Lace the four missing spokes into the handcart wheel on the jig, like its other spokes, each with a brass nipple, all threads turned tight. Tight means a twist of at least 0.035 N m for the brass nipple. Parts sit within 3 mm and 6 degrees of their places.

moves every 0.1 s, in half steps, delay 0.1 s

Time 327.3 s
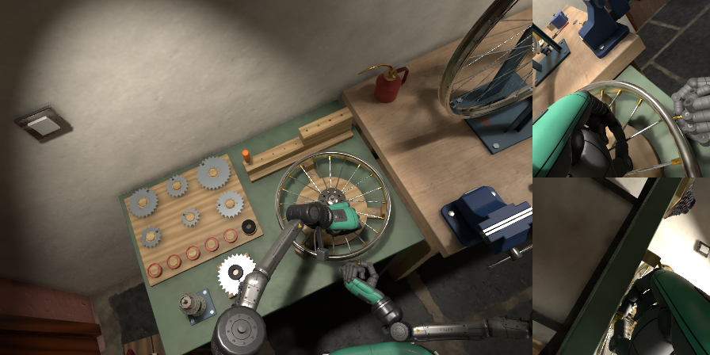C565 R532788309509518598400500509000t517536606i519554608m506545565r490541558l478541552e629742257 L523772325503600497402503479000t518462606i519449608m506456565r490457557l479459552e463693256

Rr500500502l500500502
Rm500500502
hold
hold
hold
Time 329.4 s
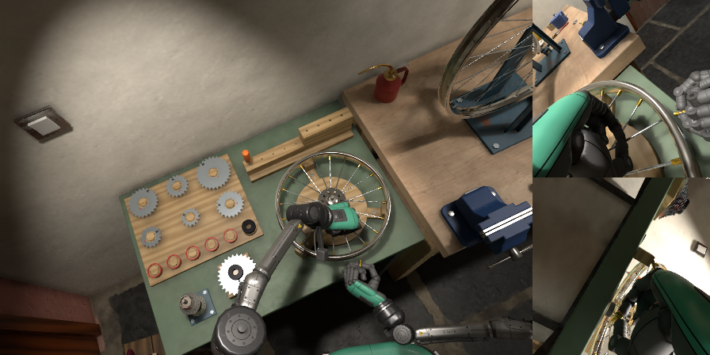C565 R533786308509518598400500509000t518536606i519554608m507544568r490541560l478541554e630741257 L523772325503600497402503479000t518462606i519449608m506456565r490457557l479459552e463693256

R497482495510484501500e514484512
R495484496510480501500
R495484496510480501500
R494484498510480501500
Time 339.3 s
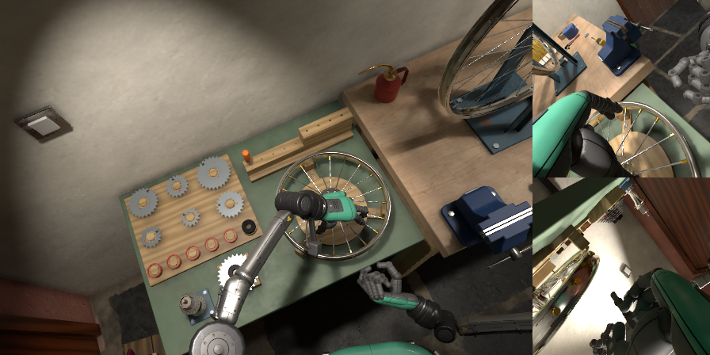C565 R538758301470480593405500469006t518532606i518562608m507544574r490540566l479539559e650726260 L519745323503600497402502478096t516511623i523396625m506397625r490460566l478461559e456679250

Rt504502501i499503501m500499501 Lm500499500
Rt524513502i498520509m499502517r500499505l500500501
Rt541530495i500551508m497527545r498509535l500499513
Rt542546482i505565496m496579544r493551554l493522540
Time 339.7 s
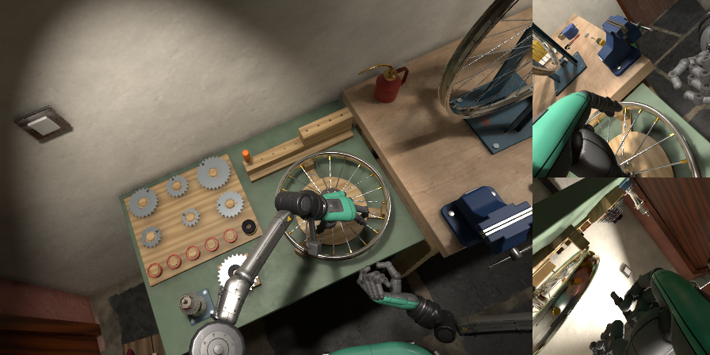C565 R538758301470480593405500469005t525535608i517567611m506543578r490540567l478539559e650726260 L519745323503600497402502478096t515512623i523395625m507394625r490460566l478461559e456679250

Rt522553470i509557482m499599514r492596531l481565537
Rt498545470i508529484m501581482r495589501l481578514
Rt488527481i505510492m502539477r499555477l487560487
Rt493510492i501498502m501510492l497524485
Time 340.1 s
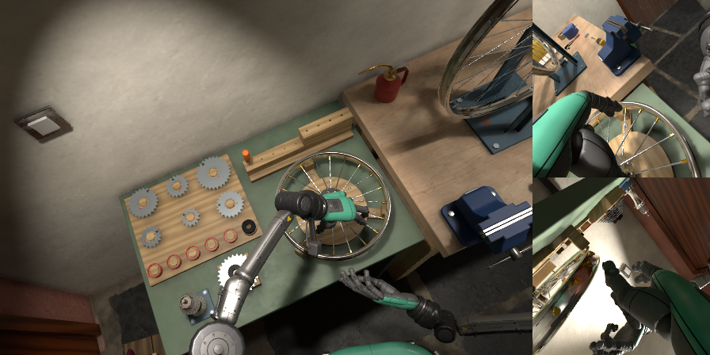C565 R538758301470480593405500469032t567592582i524638603m504640614r482624614l462596603e650726260 L519745323503600497402502478096t515512623i523395625m507394625r490460566l478461559e456679250

Rt497495504i494477517m499480514r500498501
Rt495479512i491445527m499430520r502452520l501485510
Rt484464513i493423519m501401487r505410501l510442512
Rt471455503i498432505m503420458r507412462l517423483
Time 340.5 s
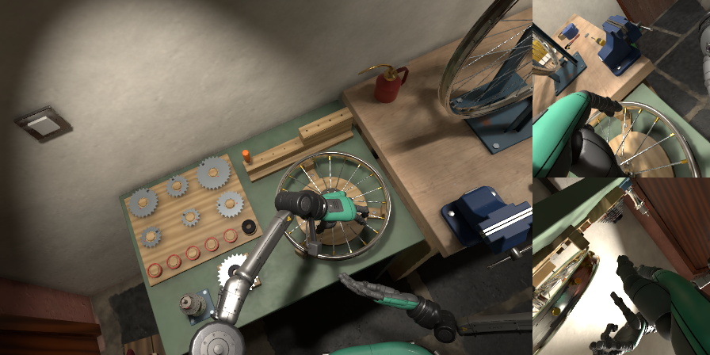C565 R538758301470480593405500469010t556595581i520616619m503624622r483628611l460616591e650726260 L519745323503600497402502478096t515512623i523395625m507394625r490460566l478461559e456679250

Rt472464495i500461497m503462456r506449451l514441460
Rt481477495i500488497l510477462
Rt492490496m500498493l504497486
Rt492494496i499503500m500500495r500500494l501500495
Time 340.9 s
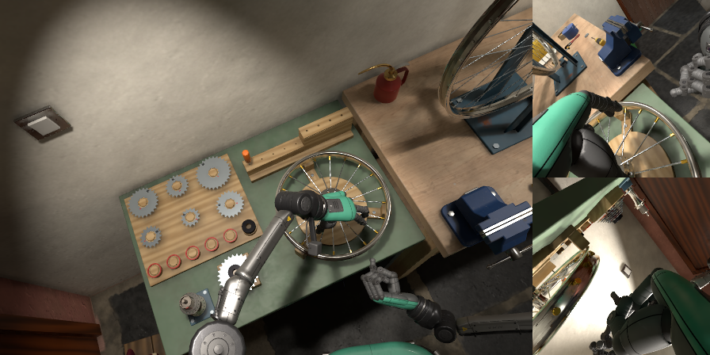C565 R538758301470480593405500469000t531552585i518543623m506544580r490540573l477539565e650726260 L519745323503600497402502478096t515512623i523395625m507394625r490460566l478461559e456679250

Rt493493498i499504500
Ri499505500r500500496
Rt494494498i498507501
Rt495494497
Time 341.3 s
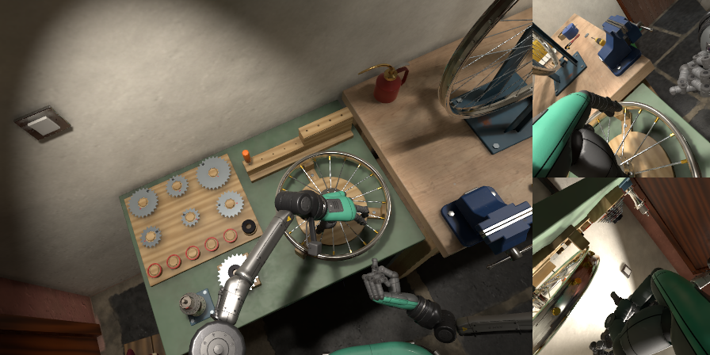C565 R538758301470480593405500469000t530549586i519539621m506544575r490540567l477539561e650726260 L519745323503600497402502478096t515512623i523395625m507394625r490460566l478461559e456679250

Rt497496497
Rt497498497i499504501
Ri499503501
Rt498500499i499500501
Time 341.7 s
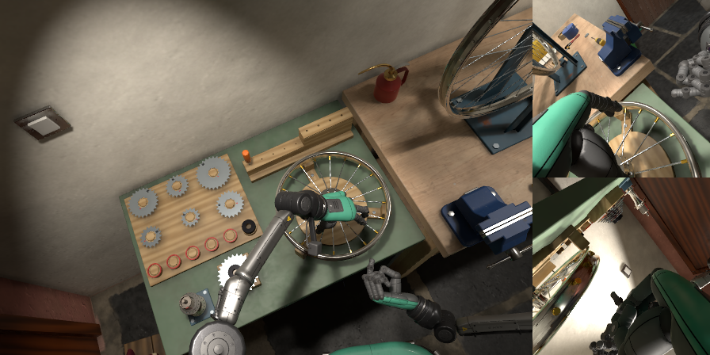C565 R538758301470480593405500469000t523543582i517547623m506544575r490540566l477539560e650726260 L519745323503600497402502478096t515512623i523395625m507394625r490460566l478461559e456679250

Rt499501500i499501501
R500498500501498498500i500498500 L500498500501502498500t500498500i500501500m500502500
R503490503508494491500t499501499i500498500 L493494499508508494500t500498500
R508478507513488482500 L482486500518516489500t500495501i500502500m500503500
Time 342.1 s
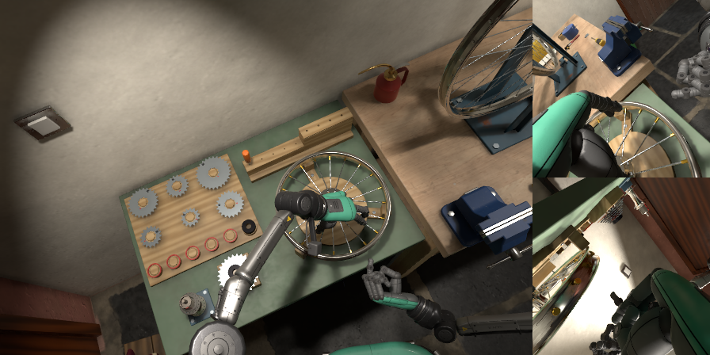C565 R538758301469480593405500469000t521543581i517549624m506544575r490540566l477539560e651726260 L519745323504600497402503479096t515512623i523396625m507394625r490460566l478461559e456679250

R508466515520482470500i500497499 L467480501528524479500t500494502
R506458524528478461500i500499500 L459478502538530474500t500489503i501499500m500504501r500500498l501500499
R496452536527474457500i500501501e520424520 L453480502545528473500t500495501i501499499m500505501r499500500l501500500
R486450546521474454500e506420526 L454482505549522471500t500497500i501501499m500507500
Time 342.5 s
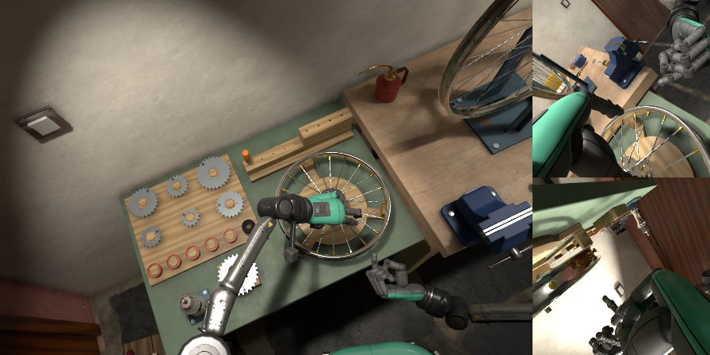C565 R539752303456475587410520461000t521544580i517546624m506544575r490540566l477539560e656716262 L514742324515598512402516494092t515506624i523402627m506397625r490460566l478461559e449685244

R472446563506476453500e488418535 L454486508550512472500i500507499m500504500r500500501
R459446575489478451500 L452492509550502472500t500497499i500504499m500505499
R448448582473484458500 L453494512552492473500i500504500m500505500
R444456581456492468500 L454498513551480475500t500495500i500505500m500506500
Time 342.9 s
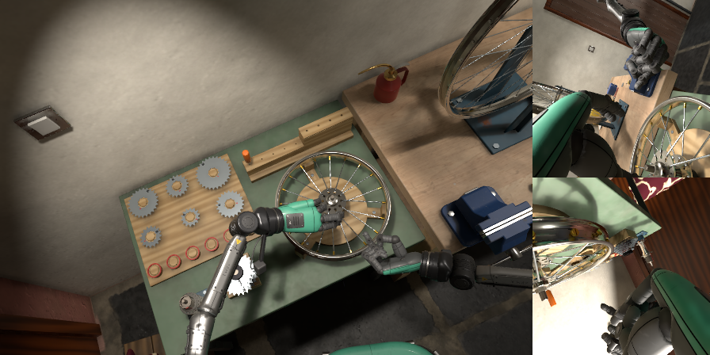C565 R532741316432490572435555447000t521544580i518547624m506544575r490540566l477539560e654699269 L504737327540579546408536518081t515501625i524406625m506404625r490460566l479461559e441694233

R446464572447498478500 L454502516542466478500t500495500m500505500
R450470565442502487500 L456504520534454482500t500493500i500506500m500507500
R453476560440504496500 L460506521522446487500t500490500i500505500m500510500
R456480557442508503500 L462508523509442489500t500495500i500506500m500506500
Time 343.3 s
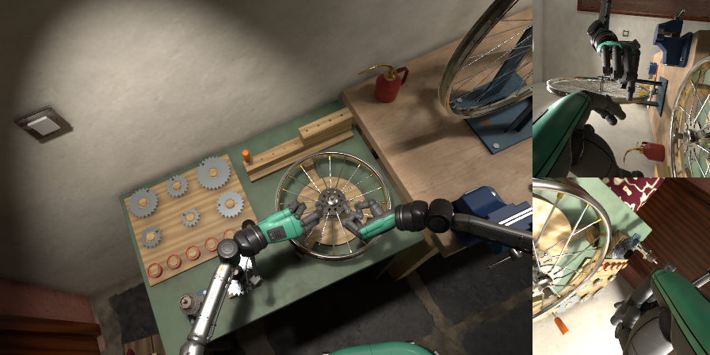C565 R520734332431528567446542427000t521544580i518547624m506544575r490540566l477539560e637695278 L494736332535553577412546509068t515494624i524412625m506411625r490460566l479461559e437701220

R462484554444510507500 L465510525497442495500t500496500i500510500m500505500
R463486552444512513500 L467512527487442497500t500495500i500506500m500505500
R464490551447516518500 L471512528480444496500t500490500i500505500m500505500
R467492548452520519500 L474512528473448495500i500505500m500505500
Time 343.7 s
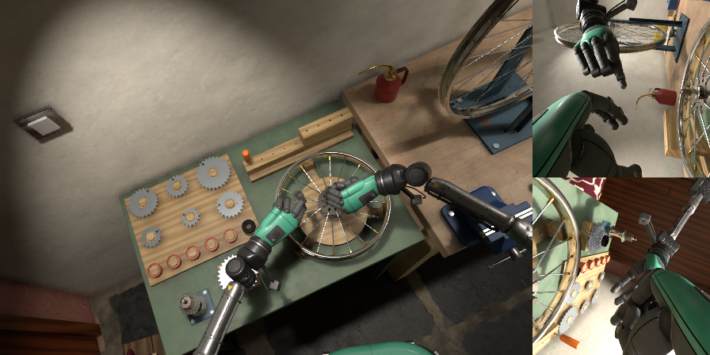C565 R511731344432551553441504420000t521544580i518547624m506544575r490540566l477539560e616697281 L484738337502552585418549471052t515487624i524421626m506420625r490460566l479461559e435706213

R475496539462518517500 L474510530467450495500t500497500i500505500m500505500e510496535
R484496528474514512500 L475508532461454496500t500498500i500505500m500505500e515492550
R494498516486508507500 L477512530454462492500t500497499i500502499m500502499r500500499
L477510530449468488500t500499500i500501500m500501500r499500500
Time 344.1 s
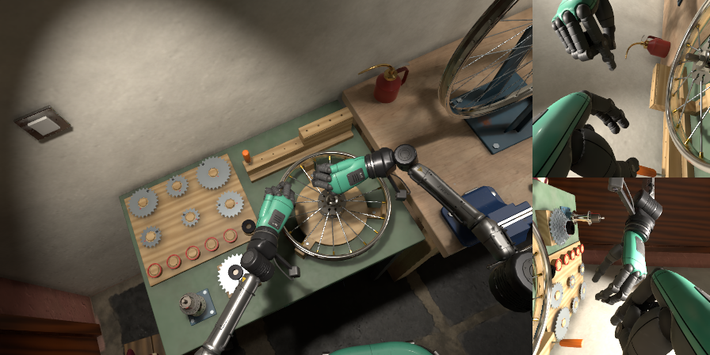C565 R504730351431557544433474430000t521544580i518547624m506544575r490540566l477539560e596699279 L477742343475572565438539432039t515480625i524427626m506426625r490460566l479461559e437706220

L478510529449476483500t500498500i500502500m500501500r499500500
L479510527450482475500t500495499i500504500m500504500r500499498l500500498
L478508523454486468500t499500500i500501500m500501500r501500500l500501500
L479508521456490462500t500501500i500499500r500500501l500500501
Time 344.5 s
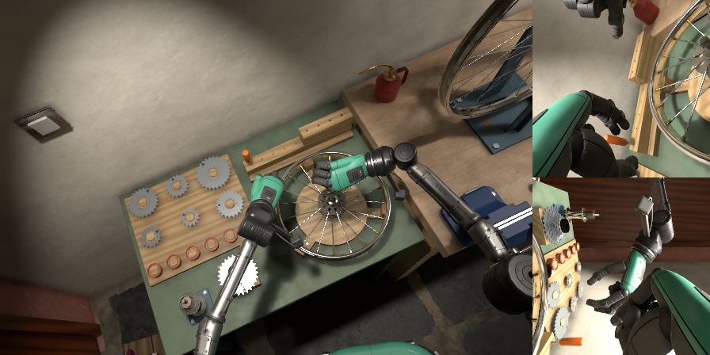C565 R504729352431557544433472432000t521544580i518547624m506544575r490540566l477539560e594698278 L471746348476593528456516411033t515477624i524429625m506428625r490460565l479461559e443701234

L483506517466494466500
R500500500 L490504512478496476500
L495500506489496488500t500501500i500499500
L499498502495498496500
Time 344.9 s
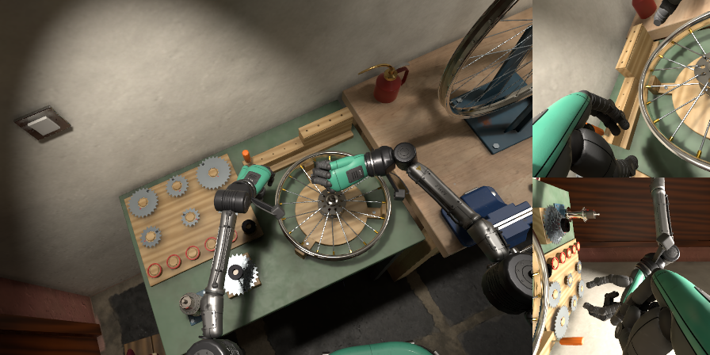C565 R504730352431558544432472432000t521544580i518547624m506544575r490540566l477539560e594698278 L468748351498600502463501407034t515478624i524429625m506428625r490460566l479461560e451701244

hold
L498500499
hold
hold
hold
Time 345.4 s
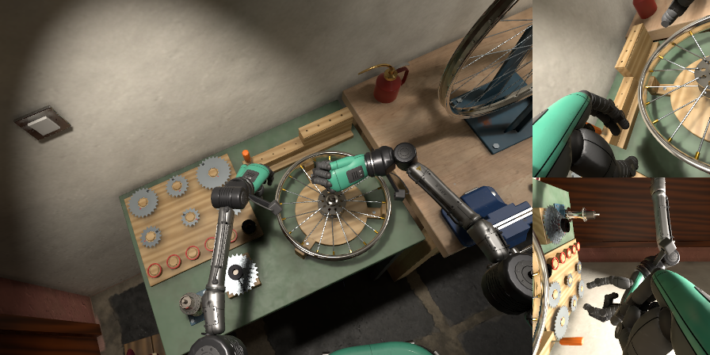C565 R504730352431557544433472432000t521544580i518547624m506544575r490540566l477539560e594698278 L468748351500600500464500407035t515478624i524428625m506428625r490460566l479461560e452701245

L498500499
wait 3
B501500500
B505502500
B512504500
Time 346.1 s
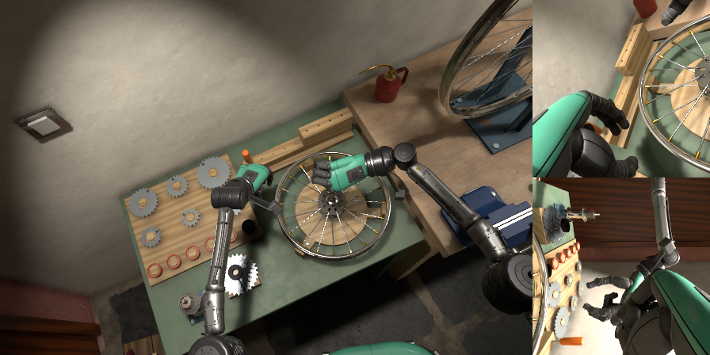C565 R504730352431557544433472432000t521544580i518547624m506544575r490540566l477539560e594698278 L468748351500600500464500407035t515478624i524428625m506428625r490460566l479461560e452701245

B519507500
B525508501
B529510501
B532511501
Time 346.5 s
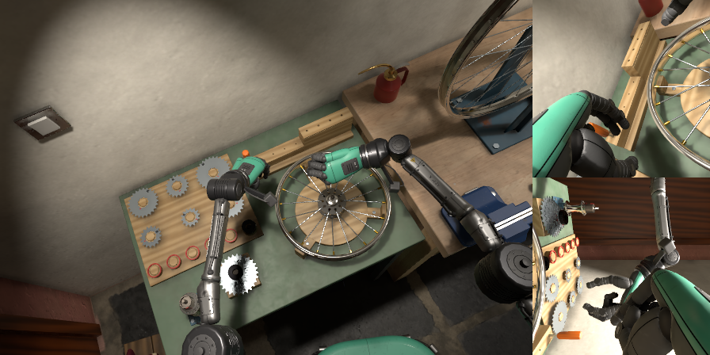C565 R501729359431557544433472432000t521544580i518547624m506544575r490540566l477539560e590698286 L465748357500600500464500407035t515478624i524428625m506428625r490460566l479461560e449701252

B533512500
B534511500
B532511500
B530510501
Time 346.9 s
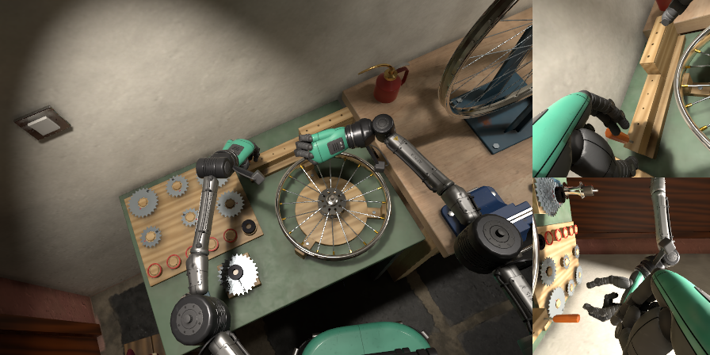C565 R494730373431557544433472432000t521544580i518547624m506544575r490540566l477539560e584698299 L458748371500600500464500407035t515478624i524428625m506428625r490460566l479461560e442701266

B526509501
B521507501
B514505500
B507502500
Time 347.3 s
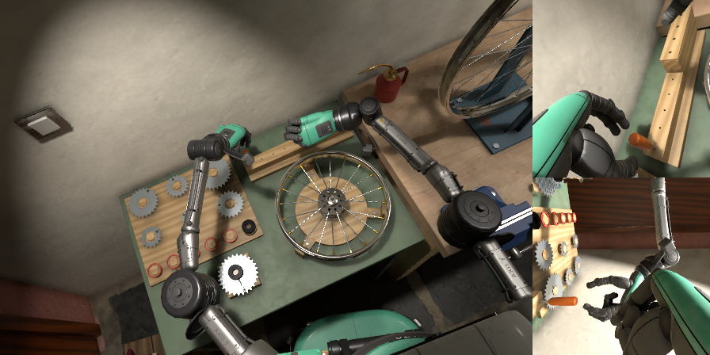C565 R488730384431558544433472432000t521544580i518547624m506544575r490540566l477539560e578698310 L452749383500600500465500406035t515478624i524428625m506428625r490460566l479461560e436701277

hold
hold
hold
hold
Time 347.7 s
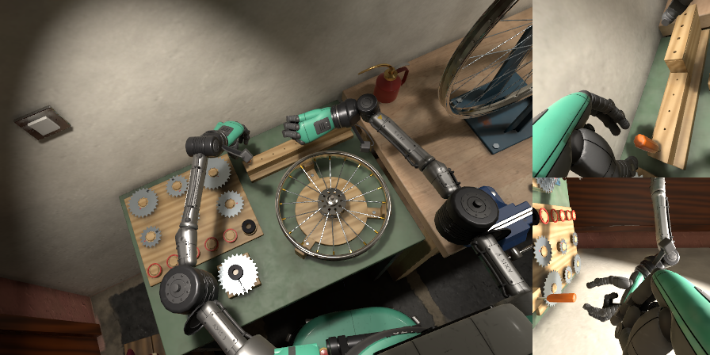C565 R487730385431558544433472431000t521544580i518547624m506544575r490540566l477539560e577698312 L451748384500600500465500406035t515478624i524428625m506428625r490460566l479461560e436701278

hold
hold
hold
hold
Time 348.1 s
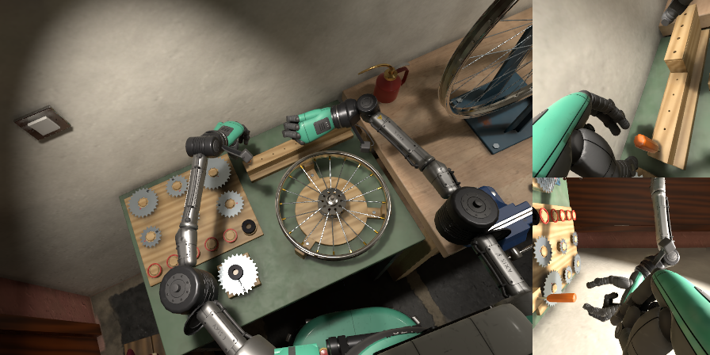C565 R487730385431558544433472431000t521544580i518547624m506544575r490540566l477539560e577698312 L451748384500600500465500406035t515478624i524428625m506428625r490460566l479461560e436701278

L504518501
L507540504
L509552505
L507550504
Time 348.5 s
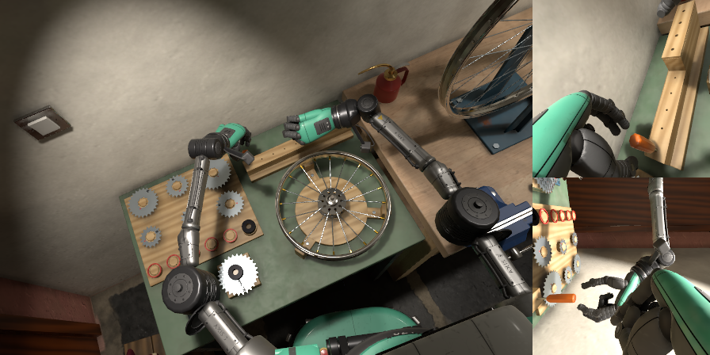C565 R487729385431557544433472431000t521544580i518547624m506544575r490540566l477539560e577698312 L452752384500600500465500406035t515478624i524428625m506428625r490460566l479461560e437703279

L507546504
L506540502
L504534501
L501528498
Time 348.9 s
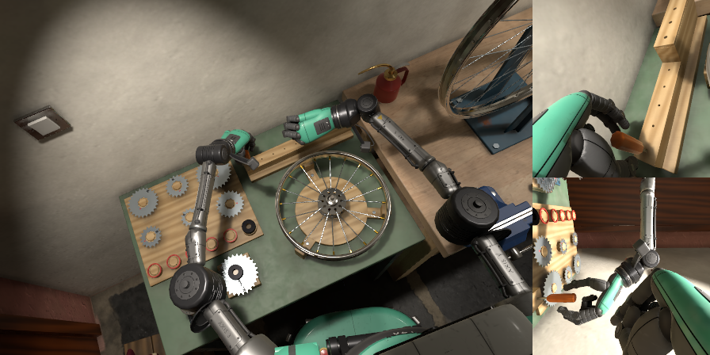C565 R487730385431557544433472431000t521544580i518547624m506544575r490540566l477539560e577698312 L453763385500600500465500407035t515478624i524428625m506428625r490460566l479461560e439707280

L500514500
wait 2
Lt500498500i500502500m500502500
Lt500495500i500505500m500504500
Lm500505500
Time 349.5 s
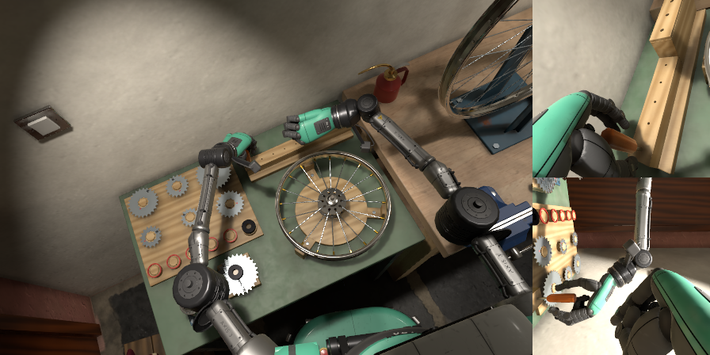C565 R487730385431557544433472431000t521544580i518547624m506544575r490540566l477539560e577698312 L454766385500600500464500407035t515478624i524428625m506428625r490460566l479461560e440708280

Lt500496500i500505500m500505500
Lt500497500i500505500m500505500
Lt500497500i500505500m500505500
Lt500497500i500505500m500505500
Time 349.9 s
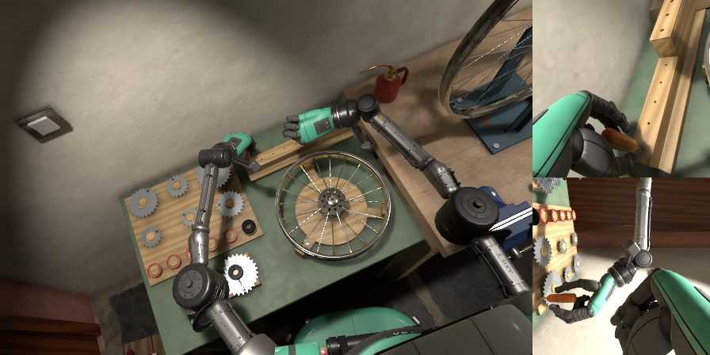C565 R487730385431557544433472431000t521544580i518547624m506544575r490540566l477539560e577698312 L454766385500600500464500407023t515473624i524435625m506435625r490460566l479461560e440708280

Lt500496500i500505500m500505500
Lt500496500i500505500m500505500
Lt500499500i500505500m500505500
Lt500496499i500502499m500501499
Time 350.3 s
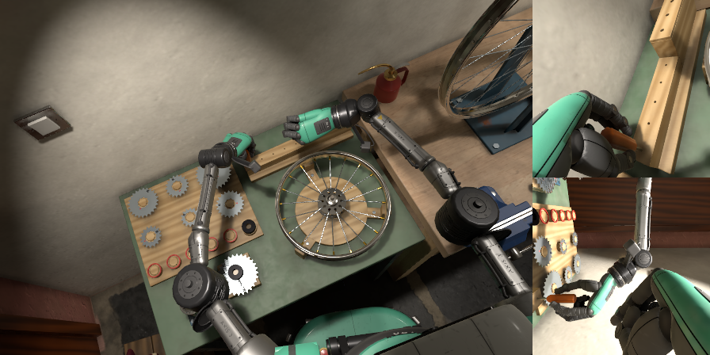C565 R487730385431557544433472431000t521544580i518547624m506544575r490540566l477539560e577698312 L454766385500600500465500407015t515470624i524440626m506440625r490460566l479461560e440708280

Lt501487496i499505498m500504497r500500497l500500498
Lt502479493i498507497m499507496l501500497
Lt502479493i498509497m499509496r500500497
Lt502480493i498510496m499510496r500500497l501499497
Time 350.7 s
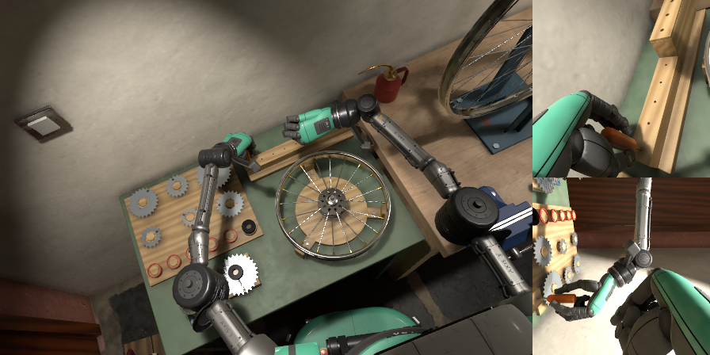C565 R487730385431557544433472431000t521544580i518547624m506544575r490540566l477539560e577698312 L454766385500600500464500407012t515468624i524441625m506441625r490460564l479461558e440708280

Li498511496r500500497
Lr500500497l500500498
Lr500500497l500500498
hold
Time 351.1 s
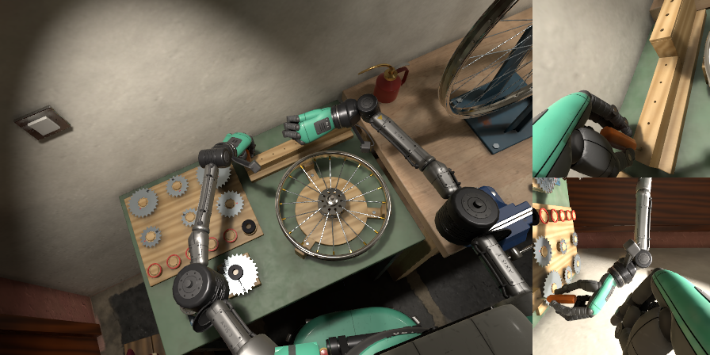C565 R487730385431557544433472431000t521544580i518547624m506544575r490540566l477539560e577698312 L454766385500600500465500407011t515468624i524441625m505442625r490460560l479460555e440708280

Lr500499497l500499498
hold
Ll500499498
L500498500
Lr500499499
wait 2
L500484500r500499499
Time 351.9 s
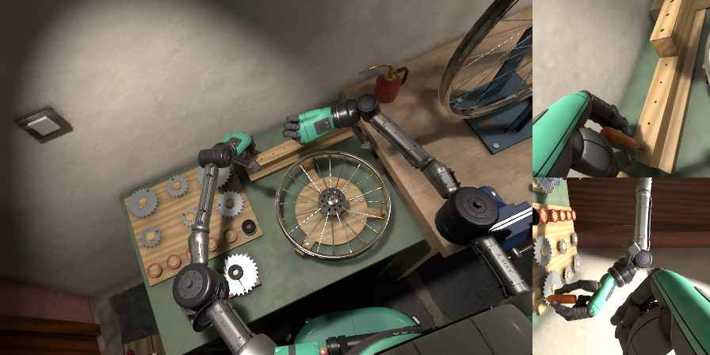C565 R487730385431557544433472431000t521544580i518547624m506544575r490540566l477539560e577698312 L454766385500600500465500407011t515468624i524441625m505442625r490458557l478459552e440708280

L500468500
L500462500
L501462498500502500500
L502456494
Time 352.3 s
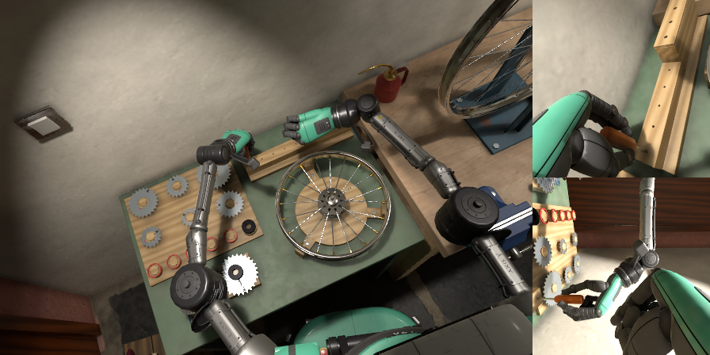C565 R487730385431557544433472431000t521544580i518547624m506544575r490540566l477539560e577698312 L454761385500600500465500406011t515468624i524441625m505442625r490458556l478459551e439706280

L505446488e482474490
L508434481
L511424475
L511420472
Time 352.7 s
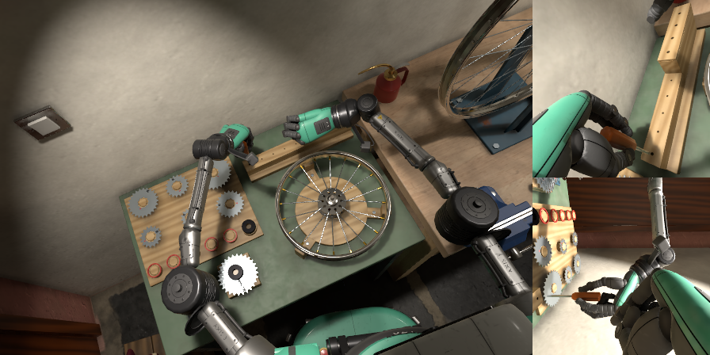C565 R487730385431557544433472431000t521544580i518547624m506544575r490540566l477539560e577698312 L454752384500600500464500407011t515468624i524441625m505442625r490458556l478459551e435702278

L511422475
L507452485
hold
L500500500
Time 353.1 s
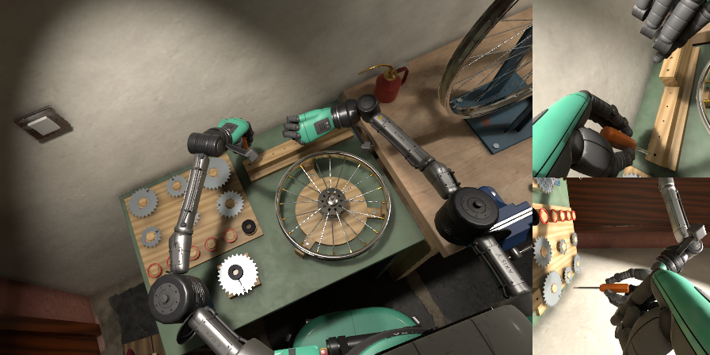C565 R487729385431557544433472431000t521544580i518547624m506544575r490540566l477539560e577698312 L457735378500600501464501407011t515468624i524441625m505442625r490458556l478459551e432697274

hold
hold
L501498498 B496497506
B488490517
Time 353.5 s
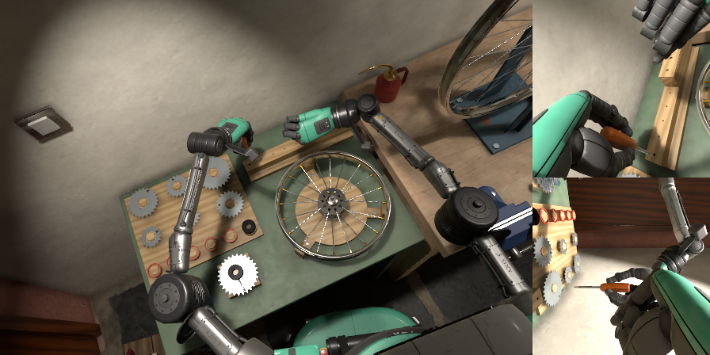C565 R487730385431557544433472431000t521544580i518547624m506544575r490540566l477539560e577698312 L457735378500600500464500407011t515468624i524441625m505442625r490458556l478459551e432697274

B479483528
B472477538
B466471547
B462467554
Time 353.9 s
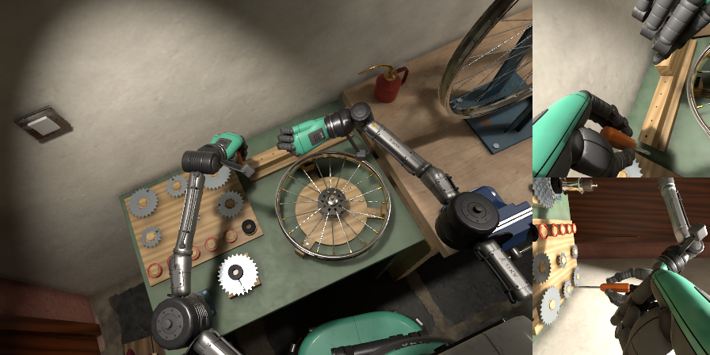C565 R483730377429558539437472428000t521544580i518546624m506544575r490540566l477539560e578698307 L453736368501600500470500405011t515468624i524441625m505442625r490458556l478459551e436697259

B459464558
B458463559
B459464559
B461466556
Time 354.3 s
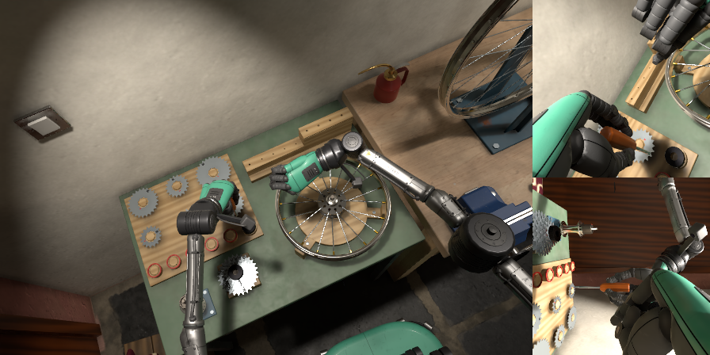C565 R477730349423558527450472418000t521544580i518547624m506544575r490540566l477539560e582698297 L449735336500600500486500401011t515468624i524441625m505442625r490458556l478459551e451697225

B464469551
Lt501481494r500499500 B470474543
B477480534
B484487523
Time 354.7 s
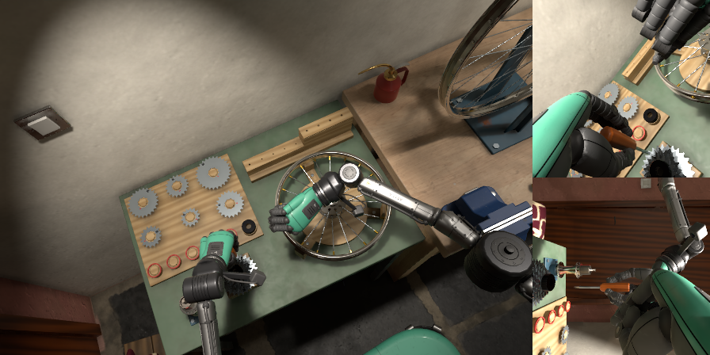C565 R476729322419557515464472411000t521544580i518547624m506544575r490540566l477539560e587698289 L450734304500600501502501400011t515468624i524441625m505442625r490458556l478459551e468697197

B492494511
hold
hold
hold
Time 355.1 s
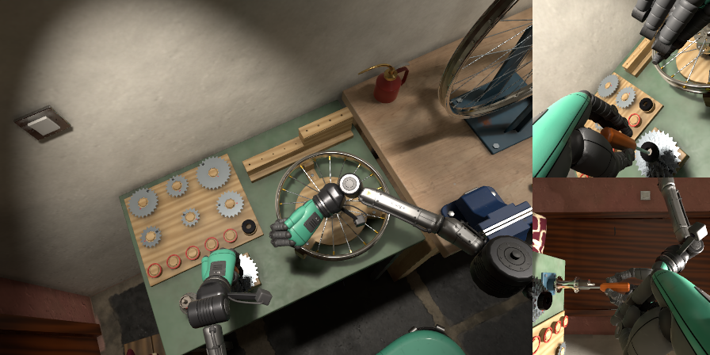C565 R477729314419557510469472409000t521544580i518547624m506544575r490540566l477539560e589698287 L452735294500600501508501400011t515468624i524442625m505442625r490457556l478459551e474697190

hold
hold
R505496494510496506500 L525498487506510508500
R507498492524490512500 L546502474514520517500
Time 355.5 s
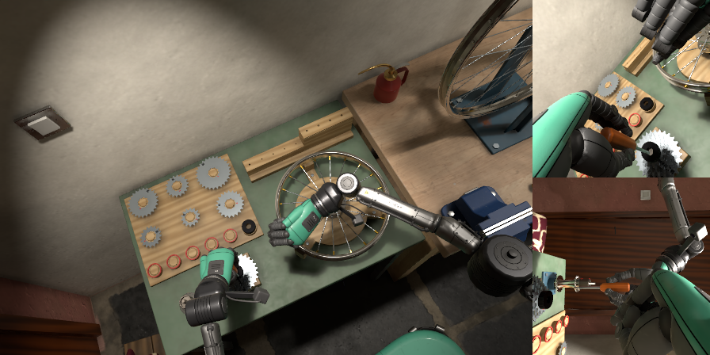C565 R476730314419558510469472409000t521544580i518547624m506544575r490540566l477539560e589698287 L451735295500600500508500400011t515468624i524442625m505442625r490457556l478459551e474697190

R512502489534484519500 L574508460524528524500
R516502485542482525500 L597510452533534526500
R523502483546484529500 L610516449534536522500
R530506484548488530500 L613524452535536514500
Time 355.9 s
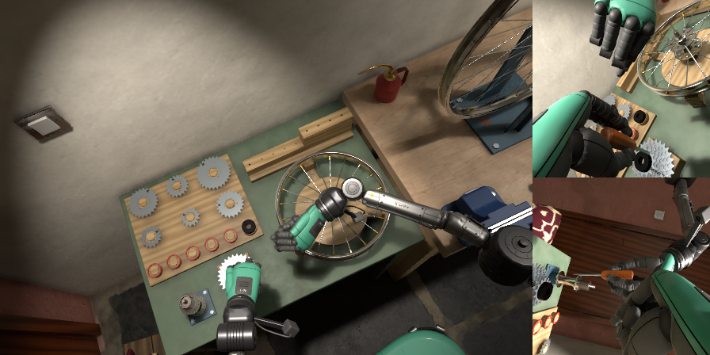C565 R478729312411543513481491402000t521544580i518547624m506544575r490540566l477539560e597702293 L465736288485597519487517402011t515468624i524442625m505442625r490457556l478459551e472699171

R543518490546494532500 L612532459536532504500
R557528491541500532500 L609540465537530497500
R576540497519512527500 L606546472538528493500
R588548502494524519500 L603552478540524487500
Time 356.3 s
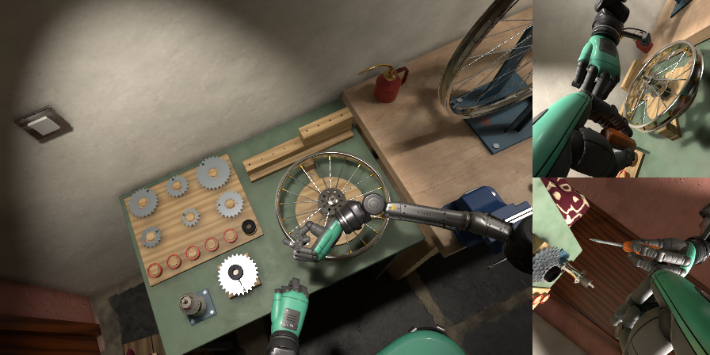C565 R487732309403515519484521404000t521544580i518546624m506544575r490540566l477539560e615711299 L490742279487587547463540416011t515468624i524442625m505442625r490457556l478459551e475699154

R586550508474528509500 L601558484543520481500
R579546510460530500500 L597562488546518477500
R570544513454530495500 L588566496552510476500
R566542515453530494500 L580568503556502477500
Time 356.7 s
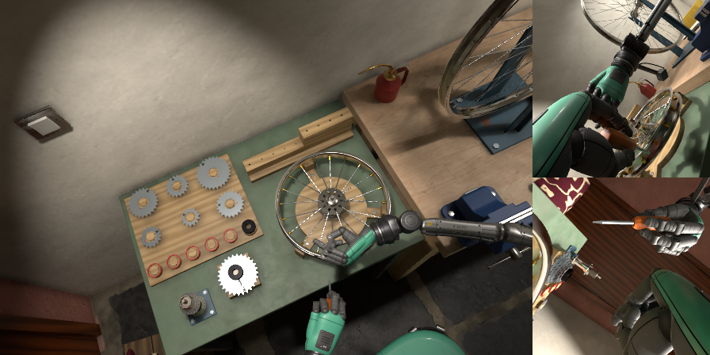C565 R503741311407511535466509406000t521544580i518546624m506544575r490540566l477539560e638722298 L510752277504571570457565437011t514468624i524442625m505442625r490457556l478459551e477707152

R562542517451530492500 L567568508558494481500
R561540518453528491500 L558562513559486487500e556614561
R551532515462522491500 L548556515557478491500
R535522509474516493500 L538552520555474497500
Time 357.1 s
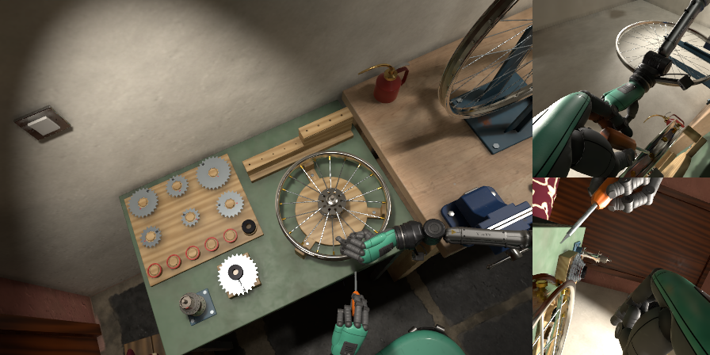C565 R518751315418531548445479419000t521544580i518547624m506544575r490540566l477539560e652723296 L526765278512535593469590470011t514468624i524442625m505442625r490457556l478459551e486731162

R516510506487510497500 L529548522553468503500
L520540523549464510500
R502500501 L511530518538470511500
L505520515525478508500
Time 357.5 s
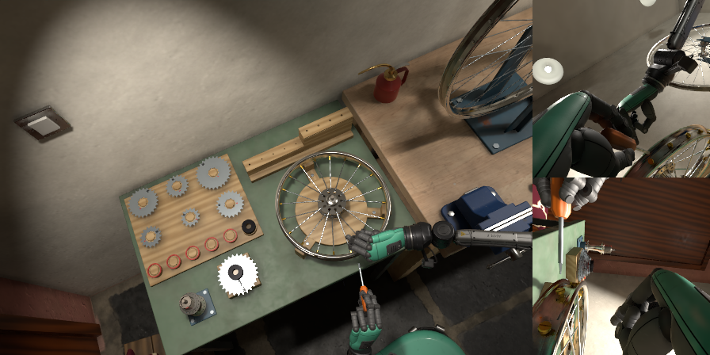C565 R525756317424542550436469430000t521544580i518546624m506544575r490540566l477539560e656723295 L534776283488489599470595507011t514468624i524442625m505442625r490457556l478459551e506751178

L501510508512488505500
hold
hold
hold
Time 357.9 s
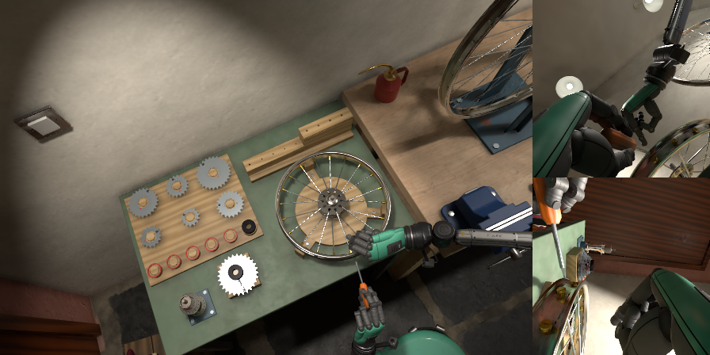C565 R525756317424542550436469429000t521544580i518546624m506544575r490540566l477539560e656723295 L534778285479477595465592515011t514468624i524442625m505442625r490457556l478459551e515754185

L500500500
R500500500
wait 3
R497500500
Lt502480493i498511496
